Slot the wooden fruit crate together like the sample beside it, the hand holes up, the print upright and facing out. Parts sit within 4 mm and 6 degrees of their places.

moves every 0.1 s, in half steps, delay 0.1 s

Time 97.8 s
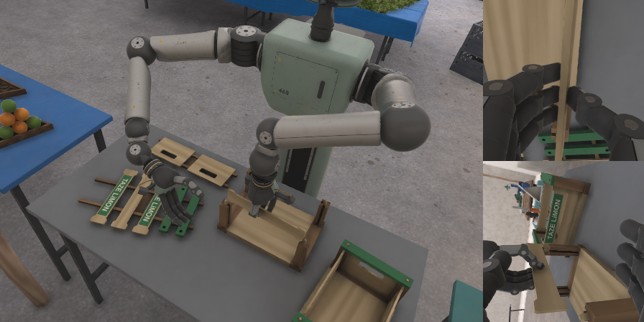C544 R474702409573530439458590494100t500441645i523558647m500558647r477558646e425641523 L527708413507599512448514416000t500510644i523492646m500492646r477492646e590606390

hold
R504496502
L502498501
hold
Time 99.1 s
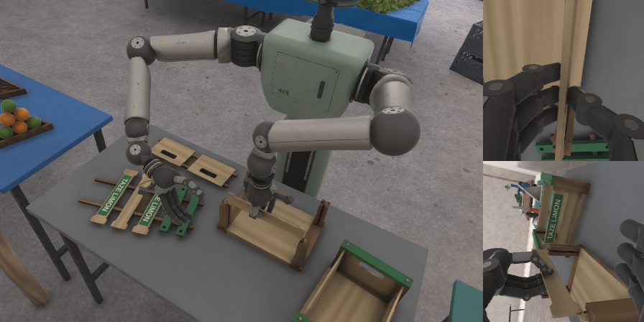C544 R474702409573530439458591494100t500441645i523558647m500558647r477558646e425641523 L528714416509599511449514415000t500510644i523492646m500492646r477492646e586609390

L501512503
L502512501
L504514502
L504516502
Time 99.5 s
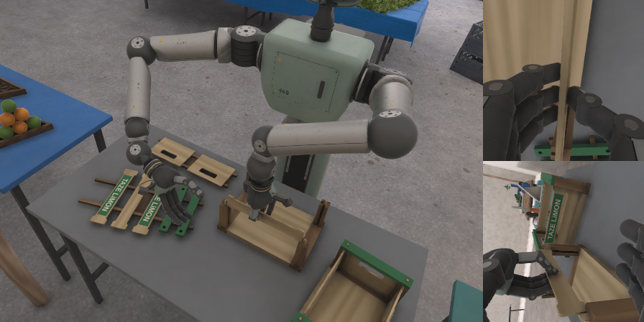C544 R474702409573530439458591494100t500441645i523558647m500558647r477558646e425641524 L527716416509599511449514415000t500510644i523492646m500492646r477493646e585611390

hold
hold
hold
hold
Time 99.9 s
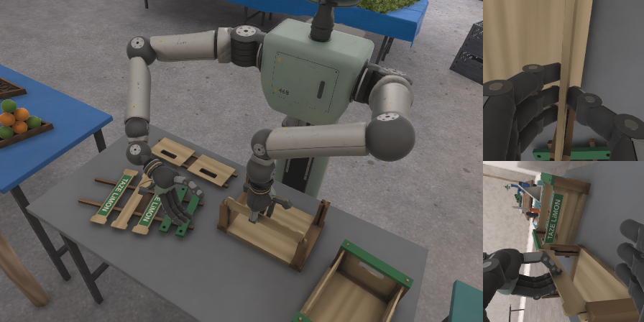C544 R474702409573530439458590494100t500441645i523558647m500558647r477558646e425641523 L528718416509599511449514415000t500510644i523492646m500492646r477492646e585613390

hold
hold
R494506537513504499500t500497500i500502500m500502500r500502500 L502520501
R487514573529508500500t500494500i500506500m500506500r500506500 L504542500
R481518599540514498500t500491500i500509500m500509500r500509500 L504552502
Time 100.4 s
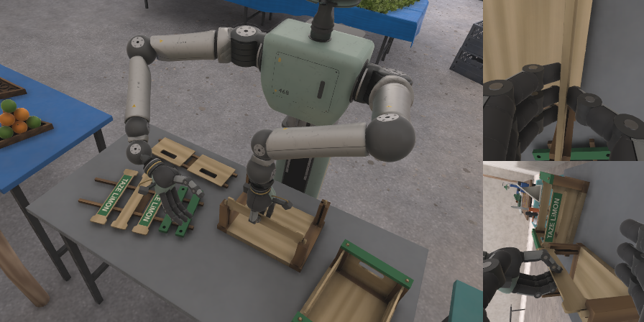C544 R474703412573532439458591498100t500440645i523559647m500558647r477558646e424640526 L527720416509599511449514415000t500510644i523492646m500492646r477492646e585614390

R480520612551518499500t500489500i500510500m500511500r500510500 L504554502
R480522612556522501500t500492501i500510500r500510500 L504554502
R481522605556526501500m500506500r500507500 L504554500499498502500
R482520602556528503500t500495500 L506556496t500476486i500514493r500515493e488532501
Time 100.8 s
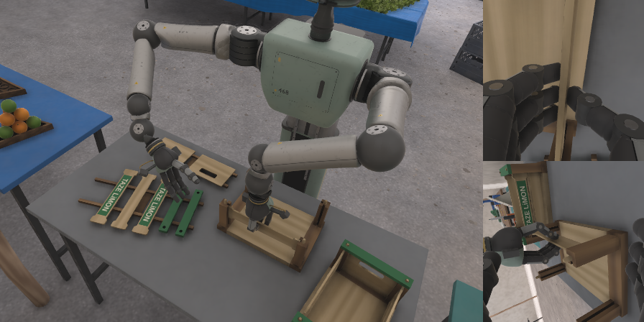C544 R469708435565552445461585535124t500429645i523571647m500571647r477571646e426636546 L527731417509599511449514415000t500510644i523492646m500492646r477492646e582621389

R484520598556532503500m500502500 L508554497
R484518594555536505500t500498499 L508544497
R483518591551536508500 L507532499
R482520593550540510500
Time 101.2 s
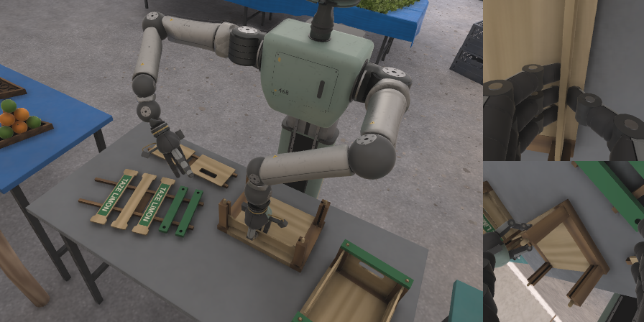C544 R464714457551574456474562574126t500425645i523574647m500574647r477574646e431635561 L527742417509599511449514415000t500510644i523492646m500492646r477492646e580628389

R482520593548542511500 L504510500
R482520593544544514500
R481520595543546517500e523510532
R481522599540548518500
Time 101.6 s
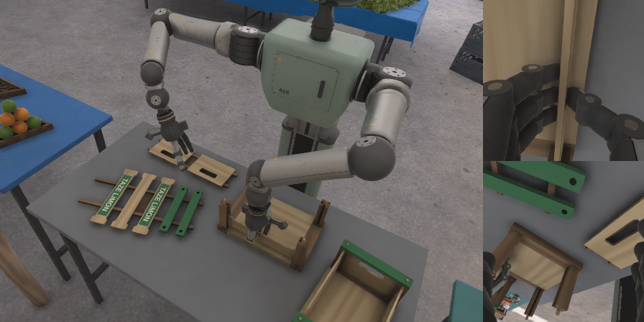C544 R459719478533590472498531595126t500425645i523574647m500574647r477574646e436636570 L528743417508599511449513415000t500509644i523492646m500492646r477492646e580628389

R482522604537550519500
R482524604532546521500
R481524599526540520500e526482536
R483524587520534518500e522468530
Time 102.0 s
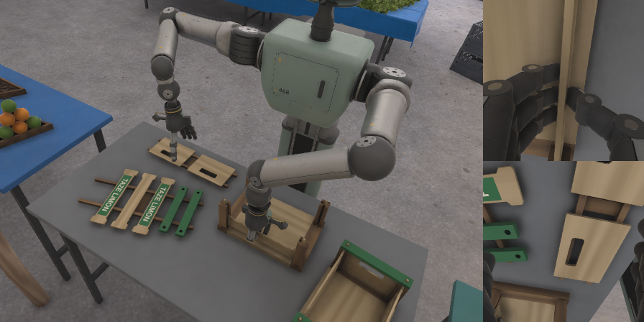C544 R454724501512599489530507595126t500425645i523574647m500574647r477574646e442637579 L527743417508599511449513415000t500509644i523492646m500492646r477492646e580628389

R487526573516526514500e517466521 Le495504502
R492530547509516509500e506476505
R496532524506508505500e497486497
R501520507503504503500
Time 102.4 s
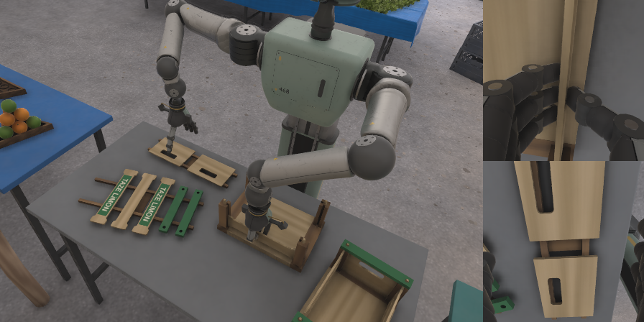C544 R451730517501600499549500587126t500425645i523574647m500574647r477574646e447631584 L527743417508599511449513415000t500509644i523492646m500492646r477492646e580628389

hold
R503498499
hold
hold
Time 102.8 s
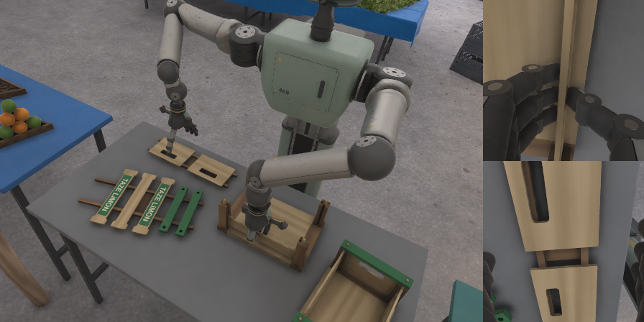C544 R451733517500600500550500587126t500425645i523574647m500574647r477574646e446631583 L527743417508599511449513415000t500509644i523492646m500492646r477492646e580628389

hold
hold
R503498499
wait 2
R501498498 Lt500477487i500515493m500515493
hold
L502498501500500500500
hold
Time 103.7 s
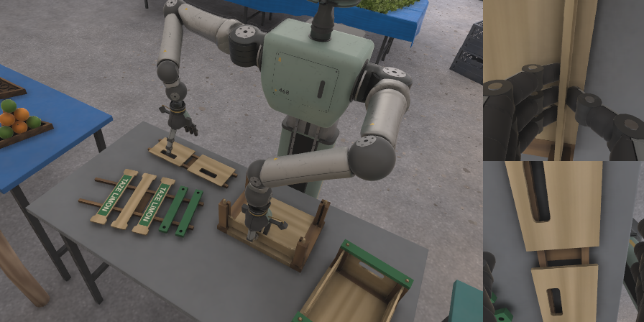C544 R450733517500600500550500587126t500425645i523574647m500574647r477574646e445631583 L527743417508599511449513415000t500509644i523492646m500492646r477492646e580628389

hold
L502500501
R504498502 L502498501
hold
